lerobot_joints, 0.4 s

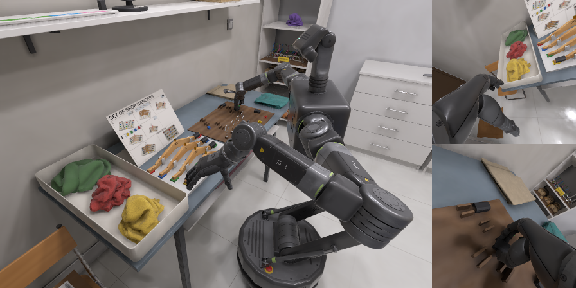R joints 74 83 -100 73 54 -56 95, 369 -718 23, 0 0 -100, 13 -99 0, 21, tips 16 29 124, 24 65 125, 7 65 125, -10 40 63, -21 39 57. L joints 65 101 -41 131 86 -70 36, 355 381 295, 0 0 -100, -100 0 0, 96, tips 15 12 123, 21 -106 124, 4 -106 125, -13 -107 122, -28 -104 102. Torso joints 252. Base. Camera 250 896 806, 14 -81 -57, -99 -17 0
{"right_j1.pos": 74.5, "right_j2.pos": 83.1, "right_j3.pos": -100.3, "right_j4.pos": 73.5, "right_j5.pos": 53.5, "right_j6.pos": -56.1, "right_j7.pos": 95.0, "right_grip.pos": 22, "right_thumb_x.pos": 15.5, "right_thumb_y.pos": 29.0, "right_thumb_z.pos": 123.8, "right_index_x.pos": 23.6, "right_index_y.pos": 65.3, "right_index_z.pos": 125.0, "right_middle_x.pos": 6.6, "right_middle_y.pos": 65.1, "right_middle_z.pos": 124.8, "right_ring_x.pos": -9.6, "right_ring_y.pos": 40.1, "right_ring_z.pos": 63.0, "right_little_x.pos": -21.0, "right_little_y.pos": 39.2, "right_little_z.pos": 56.7, "left_j1.pos": 64.8, "left_j2.pos": 101.1, "left_j3.pos": -41.3, "left_j4.pos": 131.3, "left_j5.pos": 86.4, "left_j6.pos": -70.3, "left_j7.pos": 35.9, "left_grip.pos": 100, "left_thumb_x.pos": 15.1, "left_thumb_y.pos": 12.0, "left_thumb_z.pos": 123.1, "left_index_x.pos": 21.1, "left_index_y.pos": -105.7, "left_index_z.pos": 124.2, "left_middle_x.pos": 4.0, "left_middle_y.pos": -106.2, "left_middle_z.pos": 125.3, "left_ring_x.pos": -12.5, "left_ring_y.pos": -106.9, "left_ring_z.pos": 121.5, "left_little_x.pos": -28.1, "left_little_y.pos": -104.4, "left_little_z.pos": 102.2, "t1.pos": 251.8, "forward.pos": 0.0, "left.pos": 0.0, "turn_left.pos": 0.0}

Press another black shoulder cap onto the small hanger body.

{"right_j1.pos": 77.8, "right_j2.pos": 87.3, "right_j3.pos": -96.6, "right_j4.pos": 80.0, "right_j5.pos": 52.7, "right_j6.pos": -61.4, "right_j7.pos": 90.6, "right_grip.pos": 7, "right_thumb_x.pos": 17.0, "right_thumb_y.pos": 44.0, "right_thumb_z.pos": 119.5, "right_index_x.pos": 22.5, "right_index_y.pos": 57.4, "right_index_z.pos": 123.1, "right_middle_x.pos": 5.8, "right_middle_y.pos": 57.6, "right_middle_z.pos": 122.0, "right_ring_x.pos": -9.6, "right_ring_y.pos": 40.1, "right_ring_z.pos": 59.0, "right_little_x.pos": -20.7, "right_little_y.pos": 39.5, "right_little_z.pos": 53.7, "left_j1.pos": 64.8, "left_j2.pos": 101.2, "left_j3.pos": -41.3, "left_j4.pos": 131.3, "left_j5.pos": 86.4, "left_j6.pos": -70.2, "left_j7.pos": 35.9, "left_grip.pos": 100, "left_thumb_x.pos": 15.1, "left_thumb_y.pos": 12.0, "left_thumb_z.pos": 123.1, "left_index_x.pos": 21.1, "left_index_y.pos": -105.7, "left_index_z.pos": 124.2, "left_middle_x.pos": 4.0, "left_middle_y.pos": -106.2, "left_middle_z.pos": 125.3, "left_ring_x.pos": -12.5, "left_ring_y.pos": -106.9, "left_ring_z.pos": 121.5, "left_little_x.pos": -28.1, "left_little_y.pos": -104.4, "left_little_z.pos": 102.2, "t1.pos": 251.8, "forward.pos": 0.0, "left.pos": -0.2, "turn_left.pos": 0.0}
